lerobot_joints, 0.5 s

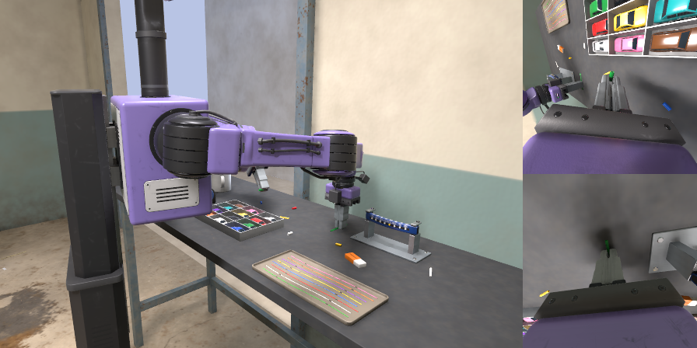R joints 85 10 80 64 -62 -93 -115, 575 -20 13, 0 0 -100, 30 -95 0, 3. L joints 113 79 50 117 -32 -61 31, 421 211 89, 0 -71 -71, 0 71 -71, 6. Torso joints 709. Base. Camera -86 -891 434, 40 88 -24, 91 -41 0
{"right_j1.pos": 84.8, "right_j2.pos": 9.9, "right_j3.pos": 79.7, "right_j4.pos": 63.5, "right_j5.pos": -62.0, "right_j6.pos": -92.8, "right_j7.pos": -115.5, "right_grip.pos": 3, "left_j1.pos": 113.1, "left_j2.pos": 79.0, "left_j3.pos": 50.2, "left_j4.pos": 116.9, "left_j5.pos": -31.8, "left_j6.pos": -61.0, "left_j7.pos": 30.9, "left_grip.pos": 7, "t1.pos": 708.6, "forward.pos": 0.0, "left.pos": 0.0, "turn_left.pos": 0.0}

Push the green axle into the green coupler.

{"right_j1.pos": 87.1, "right_j2.pos": 13.8, "right_j3.pos": 81.2, "right_j4.pos": 69.0, "right_j5.pos": -59.2, "right_j6.pos": -91.9, "right_j7.pos": -113.6, "right_grip.pos": 0, "left_j1.pos": 111.9, "left_j2.pos": 71.2, "left_j3.pos": 51.2, "left_j4.pos": 114.5, "left_j5.pos": -30.3, "left_j6.pos": -56.0, "left_j7.pos": 31.1, "left_grip.pos": 0, "t1.pos": 708.6, "forward.pos": 0.1, "left.pos": 0.0, "turn_left.pos": 0.0}
